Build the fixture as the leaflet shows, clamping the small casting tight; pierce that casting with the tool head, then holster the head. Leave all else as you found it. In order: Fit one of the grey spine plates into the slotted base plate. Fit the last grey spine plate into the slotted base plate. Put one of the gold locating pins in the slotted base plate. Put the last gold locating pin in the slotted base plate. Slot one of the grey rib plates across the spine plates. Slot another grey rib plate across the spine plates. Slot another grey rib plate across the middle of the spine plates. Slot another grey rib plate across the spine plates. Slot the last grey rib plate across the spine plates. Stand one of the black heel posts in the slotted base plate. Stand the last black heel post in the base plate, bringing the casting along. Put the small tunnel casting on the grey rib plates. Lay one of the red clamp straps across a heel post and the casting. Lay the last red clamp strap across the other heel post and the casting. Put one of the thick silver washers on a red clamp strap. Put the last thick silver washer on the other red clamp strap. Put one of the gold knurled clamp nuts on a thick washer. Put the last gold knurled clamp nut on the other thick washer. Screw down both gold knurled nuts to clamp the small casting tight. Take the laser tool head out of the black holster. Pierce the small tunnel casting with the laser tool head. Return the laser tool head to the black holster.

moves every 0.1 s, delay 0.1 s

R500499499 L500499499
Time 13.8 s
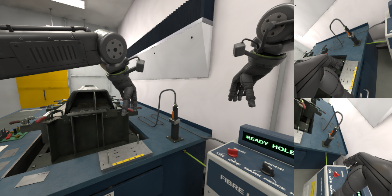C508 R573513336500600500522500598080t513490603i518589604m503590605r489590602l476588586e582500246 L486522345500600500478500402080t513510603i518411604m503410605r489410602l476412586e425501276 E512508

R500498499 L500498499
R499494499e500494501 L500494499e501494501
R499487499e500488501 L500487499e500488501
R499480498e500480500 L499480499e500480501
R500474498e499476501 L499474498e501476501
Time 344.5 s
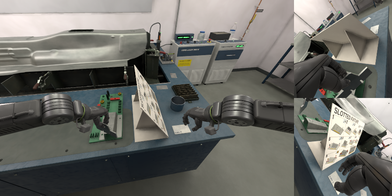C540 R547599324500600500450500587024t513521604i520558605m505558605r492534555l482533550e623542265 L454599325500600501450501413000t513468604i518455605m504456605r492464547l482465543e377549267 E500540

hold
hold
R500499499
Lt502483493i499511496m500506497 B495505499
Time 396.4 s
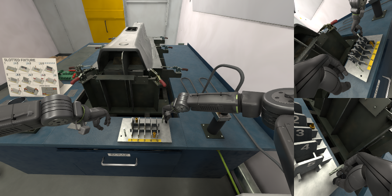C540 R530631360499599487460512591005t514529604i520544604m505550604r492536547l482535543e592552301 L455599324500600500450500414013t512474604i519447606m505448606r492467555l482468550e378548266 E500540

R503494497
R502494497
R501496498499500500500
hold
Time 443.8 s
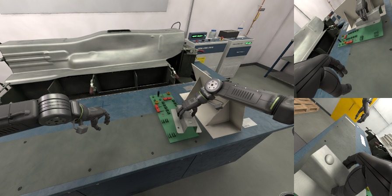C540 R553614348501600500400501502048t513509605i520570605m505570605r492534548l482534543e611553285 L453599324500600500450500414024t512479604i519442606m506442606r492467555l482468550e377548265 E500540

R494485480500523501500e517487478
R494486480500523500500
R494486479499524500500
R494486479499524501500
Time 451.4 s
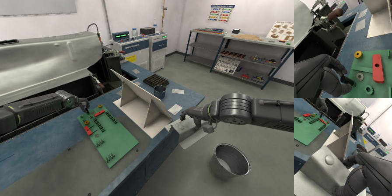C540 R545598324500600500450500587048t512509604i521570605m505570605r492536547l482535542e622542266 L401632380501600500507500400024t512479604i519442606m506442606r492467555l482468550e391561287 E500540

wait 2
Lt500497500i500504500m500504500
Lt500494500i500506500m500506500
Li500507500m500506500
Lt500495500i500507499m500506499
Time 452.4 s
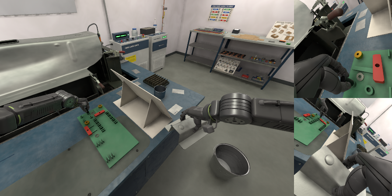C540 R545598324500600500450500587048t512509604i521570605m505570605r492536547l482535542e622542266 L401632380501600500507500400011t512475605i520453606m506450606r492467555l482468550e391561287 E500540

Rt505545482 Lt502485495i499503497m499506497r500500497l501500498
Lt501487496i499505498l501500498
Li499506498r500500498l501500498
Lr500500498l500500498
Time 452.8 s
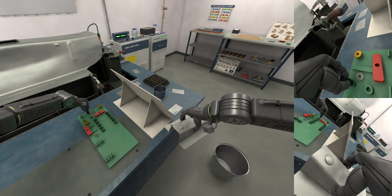C540 R545598324500600500450500587048t512509604i521570605m505570605r492536547l482535542e622542266 L401632380500600500507500400008t513472604i520452605m505450605r492466552l483467547e391561287 E500540

Lr500500498l500500498
hold
Lr500500498l500500498
hold
hold
L501498498r500499498l500499499
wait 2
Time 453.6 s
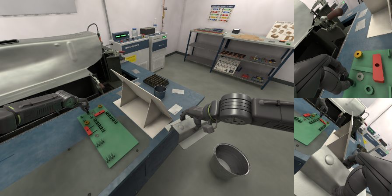C540 R545598324500600500450500587048t512509604i521570605m505570605r492536547l482535542e622542266 L401632380501600500507500400008t513472604i520452605m505450605r492466548l482467544e391561287 E500540

Rt506546482
Lt500489496m500506497r499499499l500499499
hold
hold
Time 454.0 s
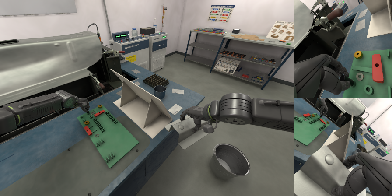C540 R545598324500600500450500587048t514509604i521570605m505570605r492536547l482535542e622542266 L402632380501600500507500400008t513472604i520452605m505450605r492465547l482466543e391561287 E500540

L500484499
L500468499
L500453498
L502446496t500488496i498506498m500507497r500499500e494478492
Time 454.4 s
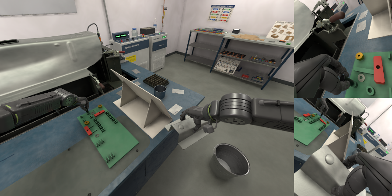C540 R545598324500600500450500587048t514509604i521570605m505570605r492536547l482535542e622542266 L401626380500600501507501400008t512472604i520452605m505450605r491465547l482465543e389557285 E500540

L509447489500502500500t501486496i498507498m500508497e491478489
L519452480500506500500t501484495i498508497m500509496e488479483
L531465467500510500500t501483494e485486479
L540477456499513500500e484492476
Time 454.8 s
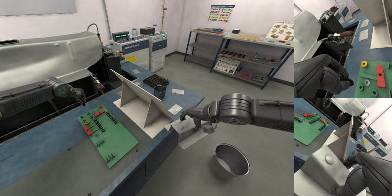C540 R545598324500600500450500587048t514509604i521570605m505570605r492536547l482535542e622542266 L405609376500600501503501400008t512472604i519453605m505450605r491464547l482465543e385550279 E500540

L546486450499515500500e484496474
L548490448499516500500e487497477
L549491447499516500500
L550492447499516500500
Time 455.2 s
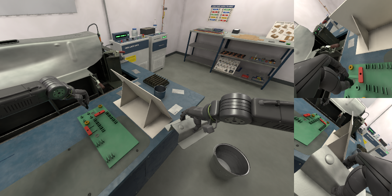C540 R546598324500600500450500587048t514509604i521570605m505570605r492536547l482535542e622542266 L420604360499600501486501401007t512471604i519453605m505450605r491464547l482465543e379549271 E500540

L550492447499516499500
L550492447499517499500
L549492447499517499500
L549492447499516500500
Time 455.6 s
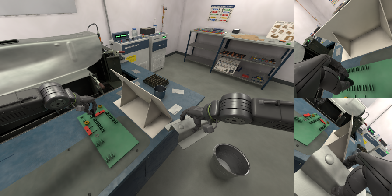C540 R545598324500600500450500587048t514509604i521570605m505570605r492536547l482535542e622542266 L437601342499600501468501405007t512471604i519453605m505450605r491464547l482465543e377549266 E500540

L547493450499515500500
L542493455499514500500e504494506
Rt503546482 L529495468499510499500
hold
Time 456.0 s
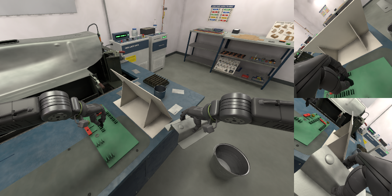C540 R545598324500600500450500587048t514509604i521570605m505570605r492536547l482535542e622542266 L452598326499600501453500412007t512471604i519453605m505450605r491464547l482465543e377548266 E500540

hold
hold
hold
hold
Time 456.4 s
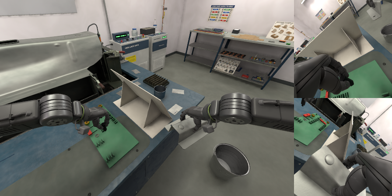C540 R545598324500600500450500587048t513509604i521570605m505570605r492536547l482535542e622542266 L455598324500600500450500413007t512471604i519453605m505450605r491464547l482465543e377548266 E500540

hold
hold
B499497502
B497492504
B495486507
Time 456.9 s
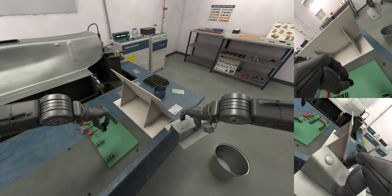C540 R546598324500600499450500587048t513509604i521570605m505570605r492536547l482535542e623542266 L455598324500600500450500413007t512471604i519453605m505450605r491464547l482465543e378548266 E500540

B494480511
B492475514
B490470517
B489464519
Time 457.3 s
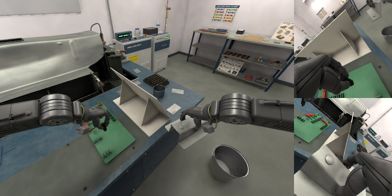C540 R546598324500600500450500587048t513509604i521570605m505570605r492536547l482535542e622542266 L455598324500600500450500413007t512471604i519453605m505450605r491464547l482465543e378548266 E500540

B487459522
B486455525
B485450527
Rt505545482i497476495 B483446529
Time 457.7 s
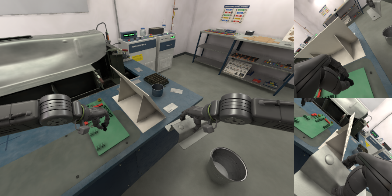C540 R546598324500600500450500587048t513509604i521570605m505570605r492536547l482535542e622542266 L455598324500600500450500413007t512471604i519453605m505450605r491464547l482465543e378548266 E500540

B482442531
Lt503484494 B481439533
B481436535
B480434536
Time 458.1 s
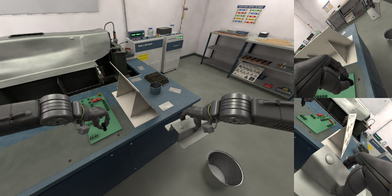C540 R546598324500600500450500587048t513509604i520570605m505570605r492536547l482535542e622542266 L455598324500600500450500413007t512471604i519453605m505450605r491464547l482465543e377548266 E500540

B480432537
B479431538
B479429538
B479429538
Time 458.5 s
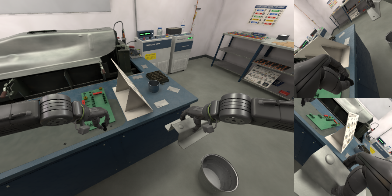C540 R546598324500600500450500587048t513509604i519570605m505570605r492536547l482535542e622542266 L455598324500600500450500413007t512471604i519452605m505450605r491464547l482465543e377548266 E500540

B479429539
B479429539
B479430538
B479432537
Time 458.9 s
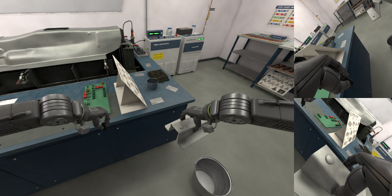C540 R545598324500600500450500587048t513509604i519570605m505570605r492536547l482535542e622542267 L454598324500600500450500413007t512471604i519452605m505450605r491464547l482465543e377548266 E500540

B480434536
B481436535
B481438533
B482442531
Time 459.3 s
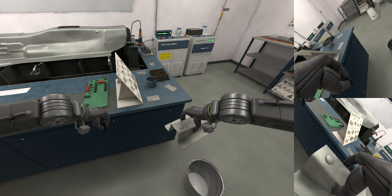C540 R545598324500600500450500587048t513509604i519570605m505570605r492536547l482535542e622542267 L454598324500600500450500413007t512471604i519452605m505450605r491464547l482465543e377548266 E500540

Rt503545482 Lt501484494m500510495 B483446529
B485450528
B486454526
B487458523
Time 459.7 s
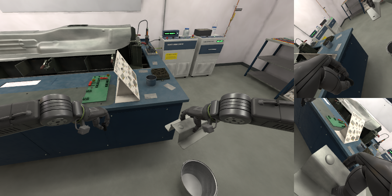C540 R545598324500600500450500587048t513509604i519570605m505570605r492536547l482535542e621542267 L454598324500600500450500413008t512472604i519452605m506450605r491464547l482465543e377548267 E500540

B488463519
B490469517
B492474514
B493480511
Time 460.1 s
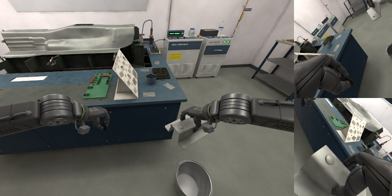C540 R545598324499600500450500587048t513509604i519570605m505570605r492536547l482535542e621542267 L454598324500600500450500413008t512472604i519452605m506450605r491464547l482465543e377548266 E500540

B495486508
B497491505
hold
B499496502
